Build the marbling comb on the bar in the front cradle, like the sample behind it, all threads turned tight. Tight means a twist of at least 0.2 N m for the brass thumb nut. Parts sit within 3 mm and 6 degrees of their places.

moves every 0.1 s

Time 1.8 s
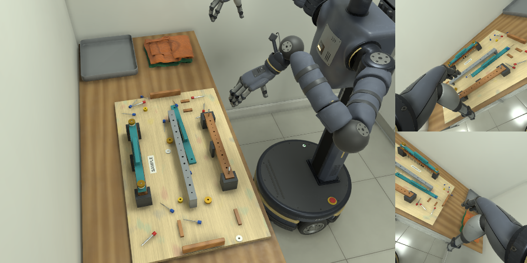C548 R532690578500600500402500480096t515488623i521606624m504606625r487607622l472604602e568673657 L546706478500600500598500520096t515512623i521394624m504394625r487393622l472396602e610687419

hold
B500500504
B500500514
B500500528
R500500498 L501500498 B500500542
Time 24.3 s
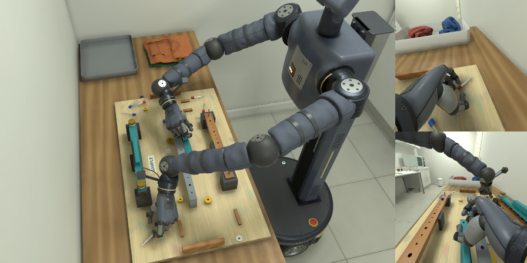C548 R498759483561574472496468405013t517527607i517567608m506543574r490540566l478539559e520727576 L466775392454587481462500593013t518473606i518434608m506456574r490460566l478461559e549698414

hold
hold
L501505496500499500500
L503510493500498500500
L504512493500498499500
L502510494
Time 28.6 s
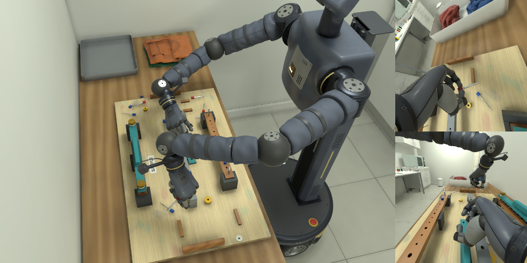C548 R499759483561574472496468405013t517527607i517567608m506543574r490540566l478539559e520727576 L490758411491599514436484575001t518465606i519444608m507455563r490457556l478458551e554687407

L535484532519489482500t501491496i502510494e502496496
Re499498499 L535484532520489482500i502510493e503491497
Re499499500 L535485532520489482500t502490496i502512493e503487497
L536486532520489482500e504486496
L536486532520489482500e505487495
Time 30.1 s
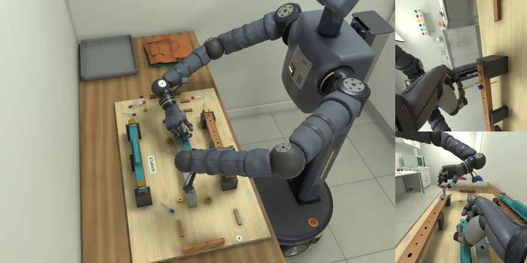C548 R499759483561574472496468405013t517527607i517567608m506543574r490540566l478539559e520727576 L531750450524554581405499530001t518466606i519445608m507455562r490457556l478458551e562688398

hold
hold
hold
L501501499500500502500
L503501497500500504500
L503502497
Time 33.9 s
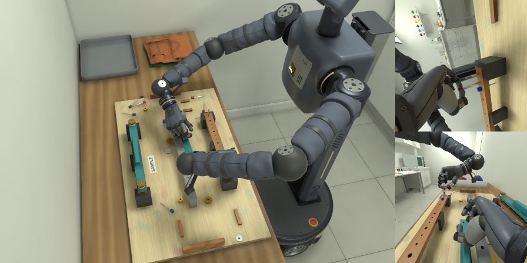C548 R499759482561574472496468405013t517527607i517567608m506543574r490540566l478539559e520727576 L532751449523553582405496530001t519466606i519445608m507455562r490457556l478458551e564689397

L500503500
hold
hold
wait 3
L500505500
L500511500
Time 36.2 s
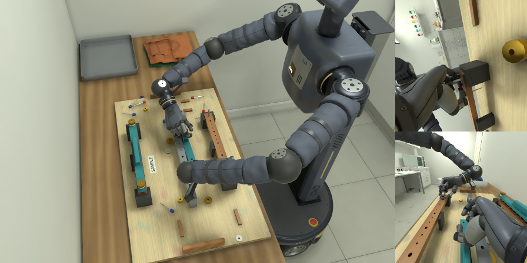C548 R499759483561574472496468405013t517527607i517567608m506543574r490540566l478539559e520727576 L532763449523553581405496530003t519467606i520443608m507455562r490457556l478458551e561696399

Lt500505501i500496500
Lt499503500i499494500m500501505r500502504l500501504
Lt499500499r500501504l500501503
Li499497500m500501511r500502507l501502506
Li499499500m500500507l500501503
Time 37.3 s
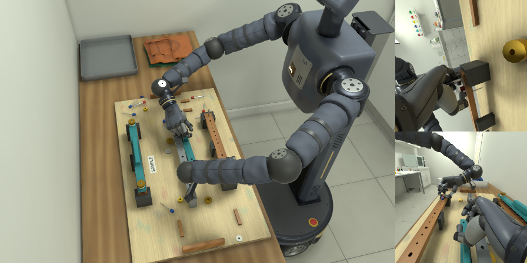C548 R498759483561575473497468405012t517528607i517566607m506543574r490540566l478539559e520726577 L531762449523553582405496530008t518470606i518436608m507457574r490459566l478460559e562695399

R499498529503497506500t500503499i500497499r500500499 L500471500503501502500e504482494
R498501546505496510500t501506498i501495498m500500497r500500497l501500498 L499458501508503505500
R498505556506495512500t500500499i500499500m500501500r499500500l501500500 L497458502514507510500
R500510560506494512500t500498501i500501501m500500501r500500501l500500501 L496467503519510513500
R499512560507494512500 L495474502522511515500
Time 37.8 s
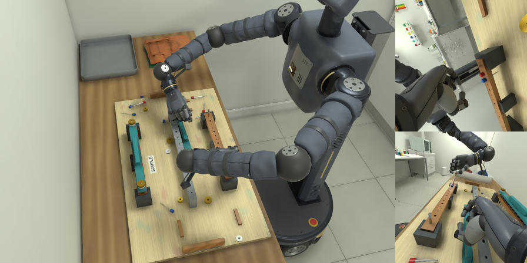C548 R497761507548586484509477403007t517531605i518563607m506544573r490540565l479539559e523722595 L530744450524540588409477536008t518470606i518436608m507457574r490459566l479460559e565688395

R498513560507494513500t500498501m500500501e513488541 L494480502522510516500
R498513559507495513500e515488539 L495485502522510516500
R499513559507495512500e517488536 L495487503521510516500
R500514557506494512500e518489532 L494489504521510517500
R499516553506494511500e518490528 L494490504521510518500
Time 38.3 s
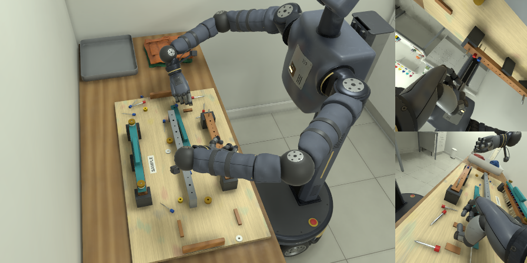C548 R495768537529596497521491403010t517529606i518564608m506543574r490540566l478539560e531716615 L528735451533515593427441535008t518470606i518436608m507457574r490459566l479460559e567690393

R499515541505496508500 L494492503521510518500
R500513528503497506500 L494493503521509518500
R500510515502498504500 L494495504520509518500
R500506507 L493495504520509519500e498506502
R500503502 L493495504520510519500e497504503
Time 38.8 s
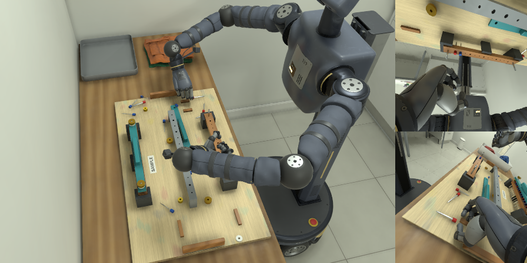C548 R495775554517598505528500404010t517529606i518564608m506543574r490540566l478539560e537715622 L525730453550492586462409514008t518470606i518436608m507457574r490459566l479460559e567694394

L494496504519509520500e498507502
L494497505519509520500
L494498504519508520500
L494498504518508521500
L494497505517508522500
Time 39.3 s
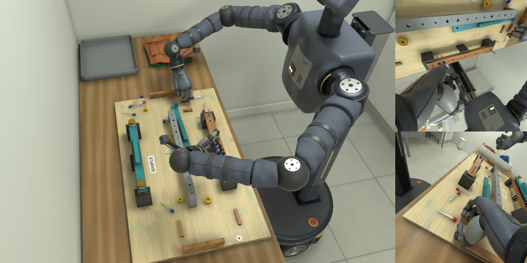C548 R495775554517598505528500404010t517529606i518564608m506543574r490540566l478539560e537715622 L522728455568487573499401483008t518470606i518436608m507457574r490459566l479460559e567699395

L494497505517508522500
L494497505517508522500
L494497504516508522500
L494497504516507523500e500504501
L495497504515507524500
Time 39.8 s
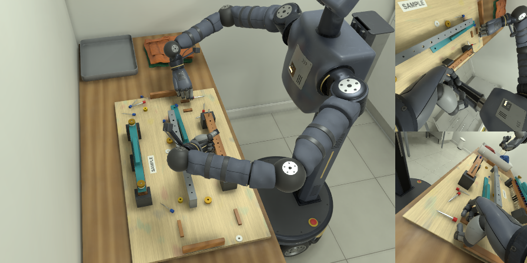C548 R495775554517598505528500404010t517529606i518564608m506543574r490540566l478539560e537715622 L519727457581498559533418453008t518470606i518436608m507457574r490459566l479460559e566703397

L495496504514507524500
L495496504514507524500
L495496504514506525500
L496496504513506525500
L496495504512506525500
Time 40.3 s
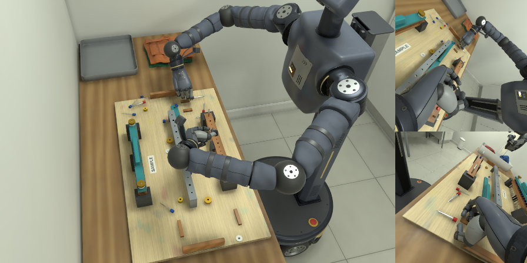C548 R495775554517598505528500404010t517529606i518564608m506543574r490540566l478539560e537715622 L516726458583523551555454431008t518470606i518436608m507457574r490459566l479460559e567706397

L496496504511505526500
L496496503511505526500e507503496
L497497503510505526500
L497497503509504527500
L497499503508504528500
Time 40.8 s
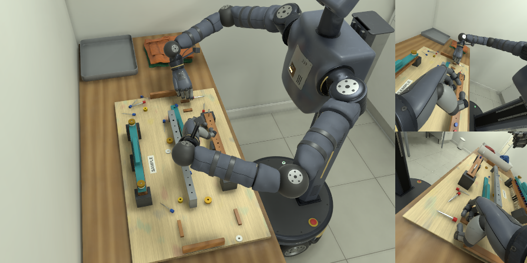C548 R495775554517598505528500404010t517529606i518564608m506543574r490540566l478539560e537715622 L514725460571549550560493421008t518470606i518436608m507457574r490459566l479460559e569709396

L497500503507504528500
L498502503506503528500
L498503503506503528500
L498505503505503528500e513509495
L498507503504503528500e514507494
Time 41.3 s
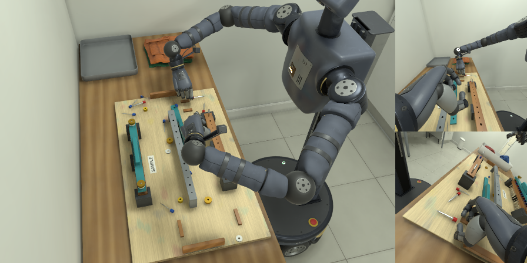C548 R495775554517598505528500404010t517529606i518564608m506543574r490540566l478539560e537715622 L511727462538575554546535418008t518470606i518436608m507457574r490459566l479460559e575714394

L499510503503502528500e515510495
R500500500 L499512503502501529500
L499516503500501529500
L499520503499501529500
L499528504499501528500
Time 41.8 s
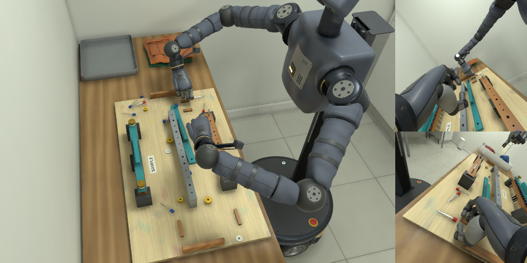C548 R495775554517598505528500404010t517529606i518564608m506543574r490540566l478539560e537715622 L508735464496584554518554418008t518470606i518436608m507457574r490459566l479460559e584722392

L498535503498500525500
L499531502499500516500
L500521501499500507500e507508502
L500511501e502502500
L500504500500500501500e500500499
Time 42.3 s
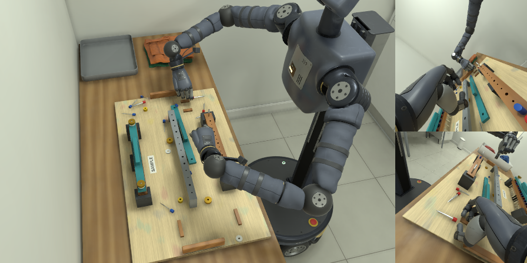C548 R495775554517598505528500404010t517529606i518564608m506543574r490540566l478539560e537715622 L507748465475581552504555417008t518470606i518436608m507457574r490459566l479460559e590729393

hold
hold
hold
hold
R504505501500501500500
R507510501500503500500
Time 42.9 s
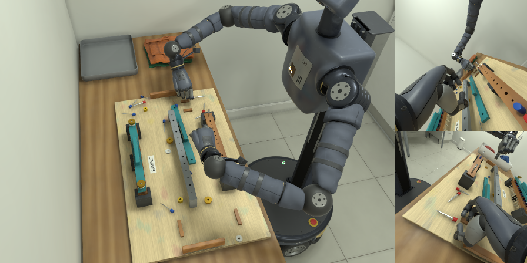C548 R495775554517598505527500404010t517529606i518564608m506543574r490540566l478539560e537715622 L507748465474581553504555417008t518470606i518436608m507457574r490459566l479460559e591729393

R508511501
R505509501
R503508501
R501507500
R500504500
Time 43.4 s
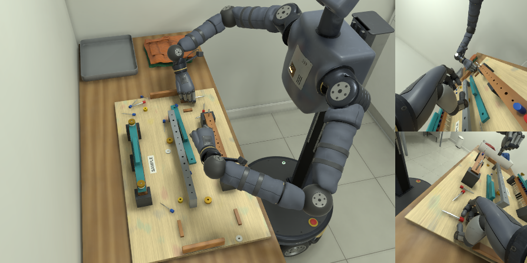C548 R498781554517598504525500403010t518529606i518564608m506543574r490540566l478539560e539717623 L507748465474581553504555417008t518470606i518436608m507457574r490459566l479460559e591729393

hold
hold
Rt500504500i500496500
Rt500505500i500495500
hold
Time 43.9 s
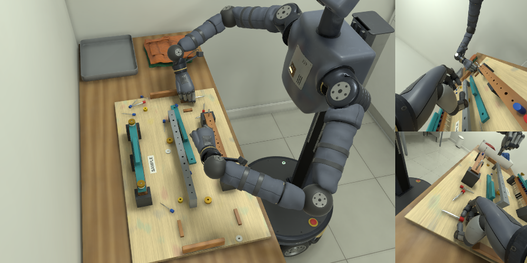C548 R497781554517598504525500403006t518531606i518561608m506543574r490540566l478539560e539717623 L507748465474581553504555417008t518470606i518436608m507457574r490459566l479460559e591729393

Ri501495500
Ri501495500
Rt500503500
Rt500502500i499500500
Rt500502498i500497498m500500499r500500499l501500499
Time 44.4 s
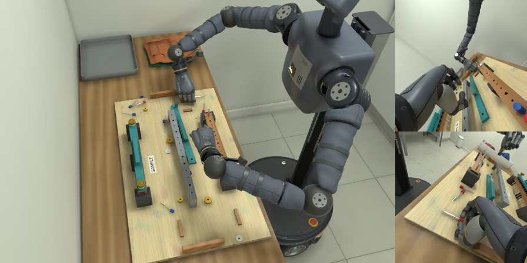C548 R497781554517598504525500403002t518533606i519557608m506543574r490540566l478539560e539717623 L507748465474581553504555417008t518470606i518436608m507457574r490459566l479460559e591729393

Rt500506497i501493496m500500497r500500497l501500497
Rt501509495i502490494
R500500500i502491495m500500497r500500497l501500497
R500496500t501510496i502491496m500500497r500500497l501500497
R500492500t500506498i501494498m500500497
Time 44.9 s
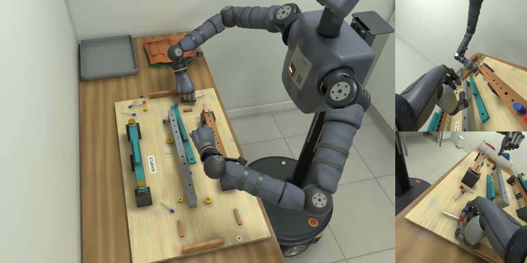C548 R497780554517598504525500403000t518535605i520556607m506544570r490540561l479539555e539717624 L507748465474581553504555417008t518470606i518436608m507457574r490459566l479460559e591729393

R500487500t500503499i500496499m500500497r500500497l500500498
R500486500m500500497r500500497l500500498
R500491500m500500497l500500498
Rm500500497r500501498l500501498
hold
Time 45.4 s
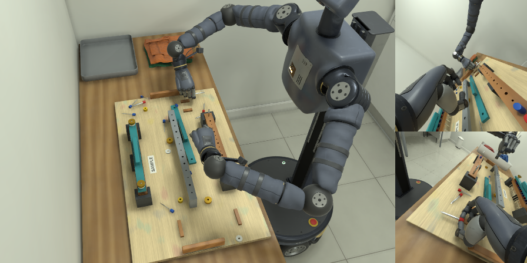C548 R497776554517598504525500403000t517535606i519557608m506544565r491540558l479540553e539715624 L507748465474581553504555417008t518470606i518436608m507457574r490459566l479460559e591729393

R500500500m500501498r499501499
hold
Rm500501498r499501499l500501499
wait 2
R501496498500501502500t501503499r500502499l500501499
R503490494501503506500
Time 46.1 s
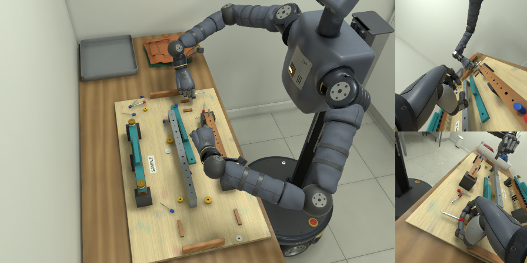C548 R498775554515599504524501403001t518534606i519556608m507545562r490542556l478542551e539715625 L507748465474581553504555417008t518470606i518436608m507457574r490459566l479460559e591729393

R507483486502506514500
R511479477502509521500e512483516
R513478473502510524500
R511479472502510524500t501504498i501495497
R503482470502510524500
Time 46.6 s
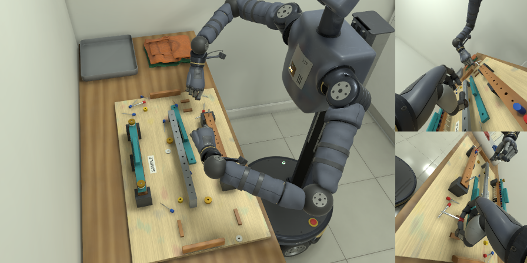C548 R501764541477597509505511401001t518534606i519556608m507545562r490543556l478542550e544708631 L507748465474581553504555417008t518470606i518436608m507457574r490459566l479460559e591728393

R493483468502510525500
R483484463502510525500
R476485457502510525500
R479486451502510525500t500506497i501494497
R487486447503510525500t500507497i501493497
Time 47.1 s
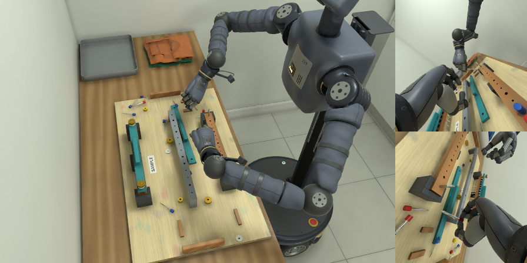C548 R491755519439577520482511402001t518534606i519556607m507545562r490543556l478542550e533719615 L507748465474581553504555417008t518470606i518436608m507457574r490459566l479460559e591728393

R502486447503510525500t501508496i502492496
R516487451503510525500t501509496i502491495e483531431
R530488463503510525500t502510495e492528436
R539489478502511526500i501491494e501525445
R542491497502510525500t502509496i501492495e509523462
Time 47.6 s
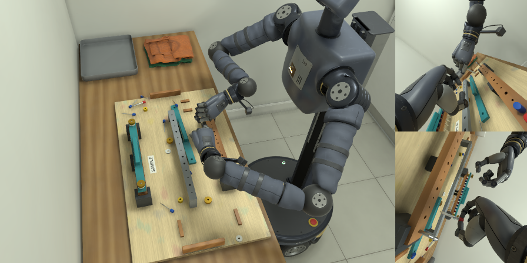C548 R504747500417543536461501408000t518535606i520556607m507545562r490543556l478542550e526735582 L507748465474581553504555417008t518470606i518436608m507457574r490459566l479460559e591729393

R539494511502509522500i501491495e518527480
R527501517502506515500e523527497
R515507515501504508500t501510495e522521508
R505508509t501508496i501492496e516513509
R501507503t501507497i501493497e511509506
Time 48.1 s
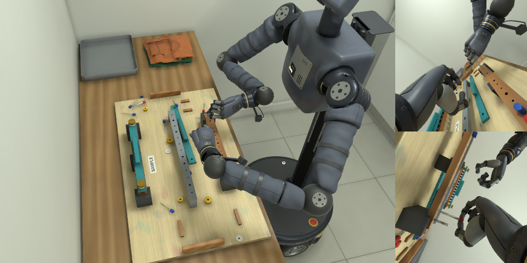C548 R514748507414526543454494411001t518535606i520556607m507545562r490543556l478542550e536746580 L507748465474581553504555417008t518470606i518436608m507457574r490459566l479460559e591728393

R500504501501500501500t501503499i500496498
hold
hold
R499500500
hold
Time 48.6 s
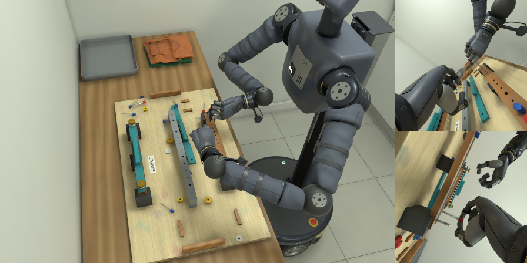C548 R514749507413525543454495411001t518534606i519556608m507545562r490543556l478542550e537748580 L507748465474581553504555417008t518470606i518436608m507457574r490459566l479460559e591729393

hold
hold
R500500497503500499500e503503496
R500500495505500499500e505506493
R501501497504500499500e506507495
Re507506500
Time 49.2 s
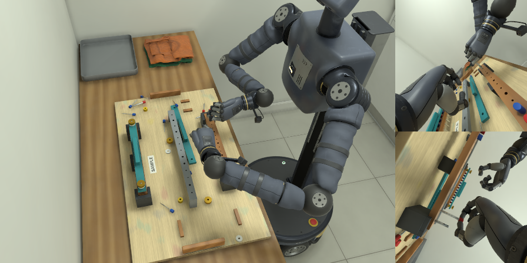C548 R514749506414524545454499411001t518534606i519556608m507545562r490543556l478542550e539749579 L507748465474581553504555417008t518470606i518436608m507457574r490459566l479460559e591729393

R500502500e508506502
R500502500e509506502
R500503500e509506502
R500503500e508506502
Re505504501
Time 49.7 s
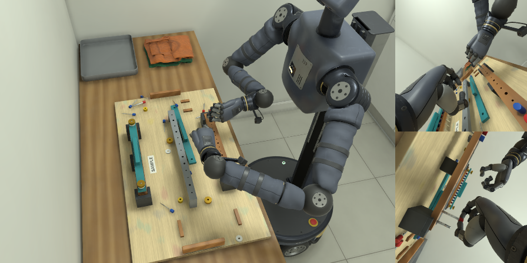C548 R514750506414524545454500411001t518534606i519556608m507545562r490543556l478542550e544753580 L507748465474581553504555417008t518470606i518436608m507457574r490459566l479460559e591729393

hold
hold
hold
hold
R500505500
R500511500
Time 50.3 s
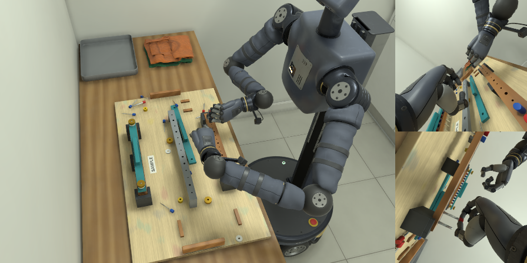C548 R514752506414524545454500411001t518534606i519556608m507545562r490543556l478542550e544753580 L507748465474581553504555417008t518470606i518436608m507457574r490459566l479460559e591729393

R501516500
R500518500
R500517500
R500514501
R500510500
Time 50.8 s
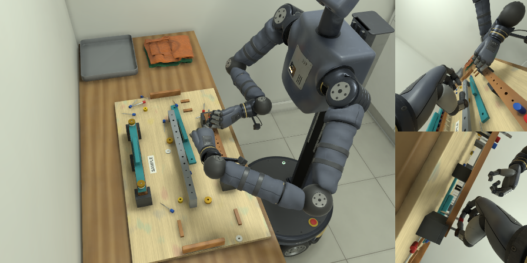C548 R514760506414524545454500411001t518534606i519556608m507545562r490543556l478542550e547755582 L507748465474581553504555417008t518470606i518436608m507457574r490459566l479460559e591729393

R500507500
hold
R500501500
hold
hold
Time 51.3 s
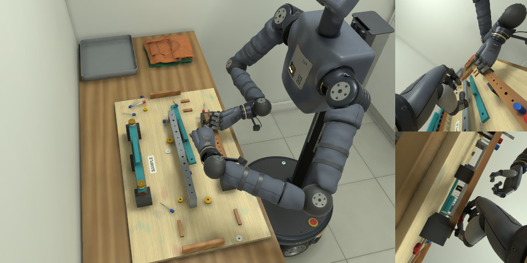C548 R514762506414524545454500411001t518534606i519556608m507545562r490543556l478542550e547755583 L507748465474581553504555417008t518470606i518436608m507457574r490459566l479460559e591729393

Rt500502499i500498499
Rt499500500i500499500
Rt500498500i500501500
Rt500497500i500503500
Rt501496499i500504499
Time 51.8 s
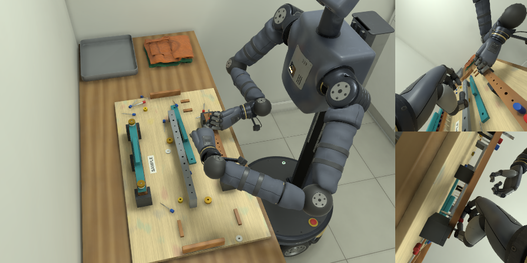C548 R514761506414524545454500411005t518532607i519558608m507545562r490543556l478542550e547755582 L507748465474581553504555417008t518470606i518436608m507457574r490459566l479460559e591729393

Rt500496500i499506500m500499503r500499502l500499501
Rt500499500m500498507r500500504l501498505
Rm500498507r500499505l500498504
Rm500499507r500497505l501498506
Rt499501500m500501505r500497504
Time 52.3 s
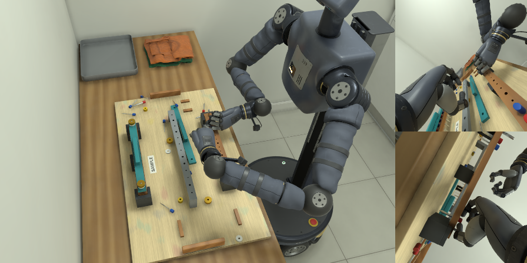C548 R514761506414524545454500411008t518530606i518564608m507543571r490541562l478539556e547755582 L507748465474581553504555417008t518470606i518436608m507457574r490459566l479460559e591729393

Rm500501504r500498503l501500504
Rr500500502l500500502
Rr500500502
R500497500t500497500i500503500l500500501 L499500499500499497500
R500493500r500500502 L497502497500498492500
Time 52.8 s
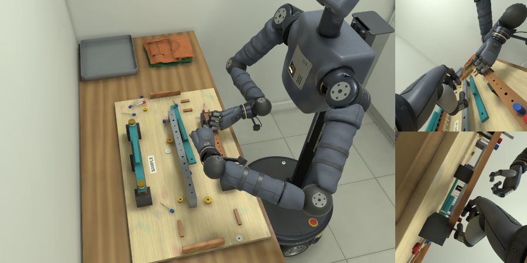C548 R514761506414524545454500411010t517529606i518565608m507544574r490540565l478539559e547755582 L507748464476582552507555417008t518470606i518436608m507457574r490459566l479460559e590728393

R498481500499501499500e493495496 L494504495501496485500
R494466500498501498500e490494492 L492506493502493479500
R482457500494503495500e495499489 L490507491502492475500
R466456501489506491500e493498486 L490507490502492474500
R455464507484508488500 L490507490502492474500
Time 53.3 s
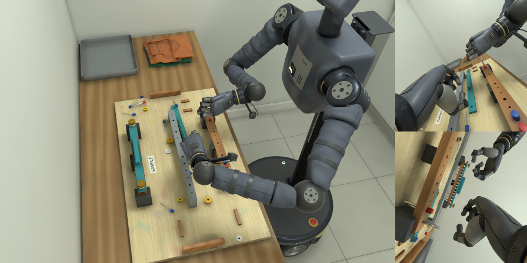C548 R503742506420538546448494415013t517527606i518567608m507544574r490540566l478539560e544753578 L504752460505584554539549422008t518470606i518436608m507457574r490459566l479460559e584726394

R450474518481509486500 L490508491502492475500
R453486531480510485500 L490508491502492475500
R461495541480510485500 L491508491501492474500
R467502545480510484500 L492507492501493477500
R471506545479511484500 L494506494501495483500
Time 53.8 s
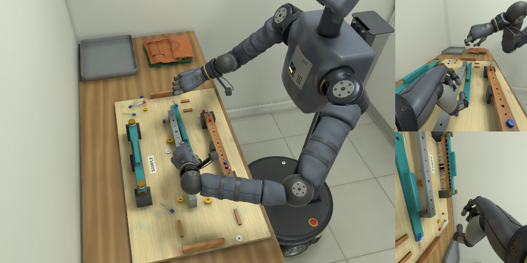C548 R482739524445575538430484431013t517527606i518567608m507544574r490540566l478539560e542750586 L500756455533573560567527431008t518470606i518436608m507457574r490459566l479460559e576724398

R470509542479511484500 L496504496501497489500
R467510538480510485500
R463510535480510485500
R461512534480511484500
R459515533480510484500
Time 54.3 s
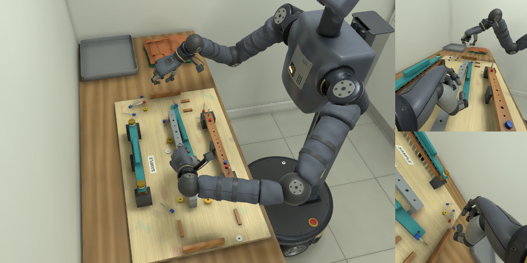C548 R464746543477596513413486453013t517527606i518567608m507544574r490540566l478539560e544749593 L499756455536570561570523432008t518470606i518436608m507457574r490459566l479460559e574724399

R459521532480510485500
R460529531480510485500
R462537530482510486500
R468543526485508488500
R475546520488506491500
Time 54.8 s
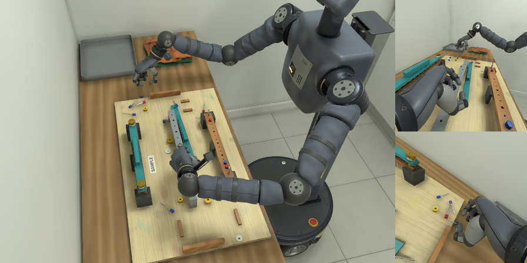C548 R446765557503598481404498471013t517527606i518567608m507544574r490540566l478539560e540746591 L499756455536570561570523432008t518470606i518436608m507457574r490459566l479460559e575724399

R483542513492505494500
R491533507496503497500
R497523503
R499515501500500500500
R500508500
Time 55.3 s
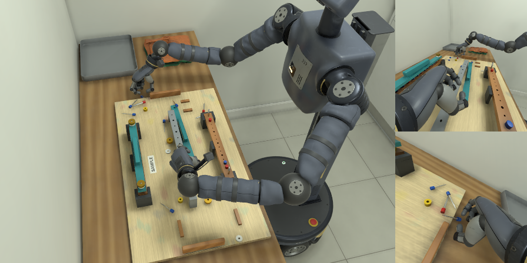C548 R442778560507597475403500474013t517527606i518567608m507544574r490540566l478539560e539746589 L499756455536570561570523432008t518470606i518436608m507457574r490459566l479460559e574724399

hold
R500500500
hold
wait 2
R497505499
R493509498
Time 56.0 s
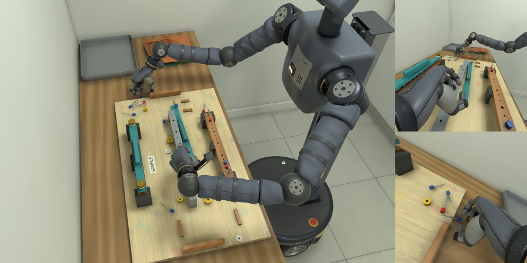C548 R441780560507597475403500475013t517527606i518567608m507544574r490540566l478539560e539746589 L499756455536570561570523432008t518470606i518436608m507457574r490459566l479460559e574724399

R493511497
R495510498
R498508499
R499506500
hold
